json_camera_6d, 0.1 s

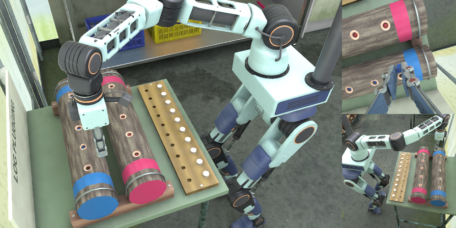R -185 89 867, 0 71 71, 33 67 -67, 11. Base. Camera 887, 0 -70 -71
{"arm": {"position": [-0.185, 0.089, 0.867], "rotation": [0.944, -0.229, 0.236, 0.329, 0.668, -0.668], "gripper": 0.011}, "base": [0.000, 0.000, 0.000]}

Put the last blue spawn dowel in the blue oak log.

{"arm": {"position": [-0.185, 0.091, 0.869], "rotation": [0.944, -0.229, 0.236, 0.329, 0.667, -0.668], "gripper": 0.008}, "base": [0.000, 0.000, 0.000]}
